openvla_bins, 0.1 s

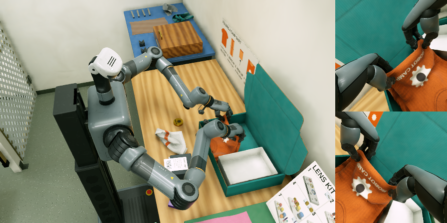R 344 134 1408, 27 62 74, 85 -51 13, 3, tips 13 42 121, 25 59 124, 6 63 125, -13 55 121. L 312 43 1508, 29 70 65, -95 18 23, 2, tips 18 -42 121, 25 -61 125, 6 -61 125, -13 -55 121. Base. Camera 1214, -6 -72 -69

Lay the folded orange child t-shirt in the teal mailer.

129 128 129 128 128 128 0 128 128 128 128 128 128 128 128 128 128 128 128 129 128 129 128 128 128 0 128 128 128 128 128 128 128 128 128 128 128 128 128 128 128
